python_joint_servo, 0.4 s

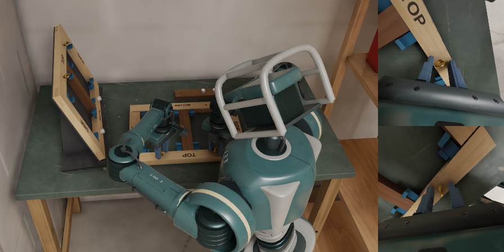R joints 75 64 -86 138 -101 89 160, 299 -215 43, 0 0 -100, -100 -8 0, 32. L joints 89 -1 -97 76 -89 83 -102, 448 -81 44, 0 0 -100, -2 100 0, 32. Torso joints 385. Base. Camera -212 761 1149, 40 -62 -67, -82 -57 4
right.servo_j([1.305, 1.117, -1.494, 2.417, -1.769, 1.548, 2.785])
right.gripper.move(0.032)
left.servo_j([1.548, -0.016, -1.699, 1.318, -1.561, 1.440, -1.784])
left.gripper.move(0.032)
torso.move(0.385)
base.move(0.000, 0.000, 0.000)

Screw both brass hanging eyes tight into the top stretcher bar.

right.servo_j([1.310, 1.117, -1.493, 2.418, -1.763, 1.550, 2.541])
left.servo_j([1.548, -0.017, -1.700, 1.318, -1.561, 1.441, -0.860])
